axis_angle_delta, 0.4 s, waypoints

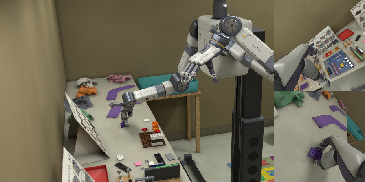R 511 -386 21, 0 0 -100, 6 -100 0, 29, tips 15 24 125, 24 68 126, 7 69 126, -10 40 66, -22 39 60. L 310 451 537, 0 0 -100, -100 0 0, 96, tips 15 12 123, 21 -106 124, 4 -106 125, -13 -107 122, -28 -104 102. Base. Camera 715 1605 948, -14 -93 -34, -98 17 -7

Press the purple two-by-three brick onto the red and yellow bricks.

right position: -0.1 0.1 0.7; rotation: -0.12 0.17 0.98 1.3; gripper: 1.1; thumb: 0.4 3.3 -1.3; index: -0.3 -1.6 -0.6; middle: -0.1 -1.6 -0.7; ring: 0.0 0.0 -0.5; little: 0.1 0.1 -0.4
left position: 0.0 0.0 0.0
base: 0.0 0.0 0.0
